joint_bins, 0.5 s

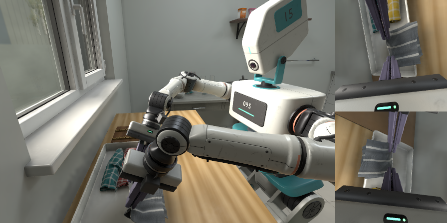R joints 107 -3 -105 57 -78 51 -27, 637 144 103, 44 41 -80, 90 -13 42, 3. L joints 107 44 -102 74 -72 65 -73, 644 230 99, 37 -31 -87, -90 13 -42, 3. Torso joints 212. Base. Camera 633 606 485, -22 -91 -34, -97 24 -1

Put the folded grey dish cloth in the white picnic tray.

116 122 123 111 121 117 116 1 115 118 130 111 125 113 118 1 128 128 128 128
